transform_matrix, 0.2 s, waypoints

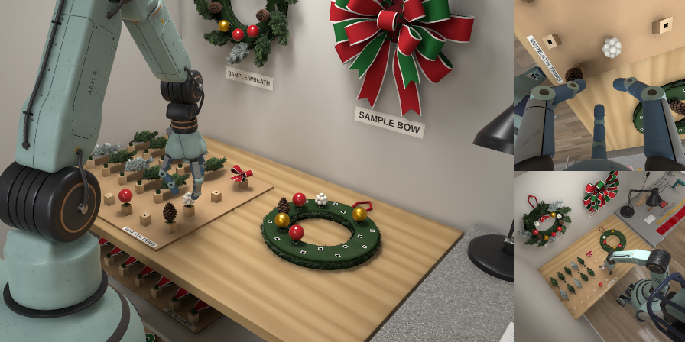R 394 82 115, -1 -5 -100, 60 -80 4, 47, tips 0 -31 146, 28 16 147, -27 16 147. Base. Camera -393 -678 690, 73 52 -43, 59 -80 3
matrix: 0.798 0.602 -0.005 0.394 0.601 -0.798 -0.051 0.082 -0.035 0.038 -0.999 0.115; gripper: 0.047; thumb: 0.000 -0.031 0.146; index: 0.028 0.016 0.147; middle: -0.027 0.016 0.147
base: 0.000 0.000 0.000

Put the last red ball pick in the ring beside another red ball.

matrix: 0.766 0.643 -0.009 0.375 0.642 -0.765 -0.040 0.141 -0.033 0.025 -0.999 0.114; middle: -0.027 0.016 0.146
